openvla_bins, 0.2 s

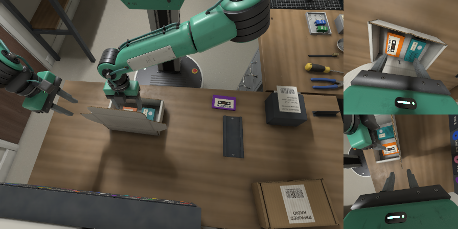R -330 -25 617, 36 39 85, -15 92 -36, 35. L -165 -32 727, 4 55 83, 100 3 -8, 75. Base. Camera 752, -5 -39 -92

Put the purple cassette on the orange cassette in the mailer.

128 128 128 128 128 128 81 164 123 124 126 118 105 174 128 128 128
